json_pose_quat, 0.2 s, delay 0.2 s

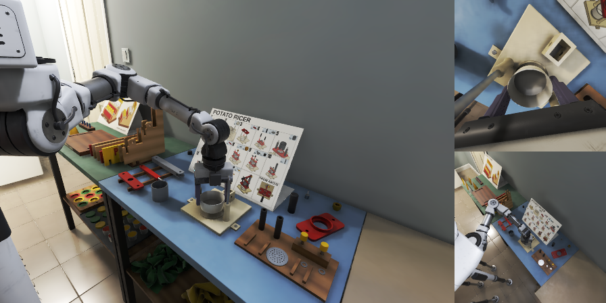R 565 -201 55, -1 0 -100, 59 -81 0, 78. Base. Camera 66 -458 456, 85 37 -38, 42 -91 6
{"arm": {"position": [0.565, -0.201, 0.055], "rotation": [0.001, -0.950, -0.311, 0.003], "gripper": 0.078}, "base": [0.000, 0.000, 0.000]}

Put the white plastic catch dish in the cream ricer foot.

{"arm": {"position": [0.565, -0.201, 0.050], "rotation": [0.002, -0.950, -0.311, 0.002], "gripper": 0.076}}
